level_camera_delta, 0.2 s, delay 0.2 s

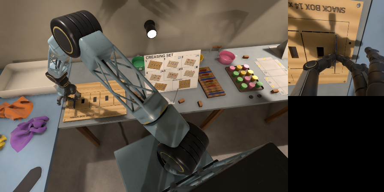R -518 866 551, -8 100 3, -99 -8 -14, 0, tips 0 -12 176, 30 96 176, 0 8 176, -30 96 176. Base. Head -25 56. Camera 923, 0 83 55, 100 0 0

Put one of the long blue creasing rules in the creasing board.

R501508499500500500501t500509496i500501500m500486493r500501500 B500500500
